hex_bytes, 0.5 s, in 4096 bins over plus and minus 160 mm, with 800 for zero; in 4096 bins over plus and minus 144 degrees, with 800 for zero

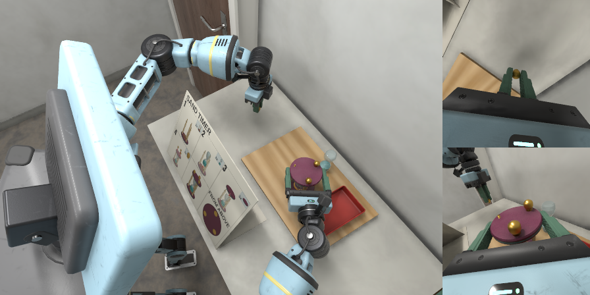R 183 753 329, 8 14 99, 100 1 -8, 95. L 58 770 605, -1 100 0, 52 0 86, 16. Base. Camera 886, -9 86 50, 100 10 0

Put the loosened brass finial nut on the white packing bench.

8008008008008008003C8AFCA33A468027FFACDE9C800800800
